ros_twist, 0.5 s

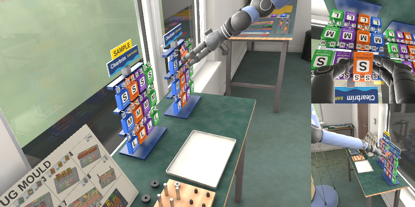R 884 -428 287, 78 26 -57, -30 95 2, 49, tips 0 -36 177, 15 35 178, -15 35 178. Base. Camera 325 494 692, 57 -65 -50, -80 -59 -13

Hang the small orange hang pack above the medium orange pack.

twist: {linear: {x: 0.005, y: 0.002, z: -0.003}, angular: {x: 0.01, y: -0.01, z: 0.01}}
gripper: {position: 0.055}
thumb: {thumb_x: 0.000, thumb_y: -0.022, thumb_z: 0.003}
index: {index_x: 0.000, index_y: 0.018, index_z: 0.001}
middle: {middle_x: 0.000, middle_y: 0.017, middle_z: 0.001}
cmd_vel: {linear: {x: 0.000, y: 0.000}, angular: {z: 0.000}}
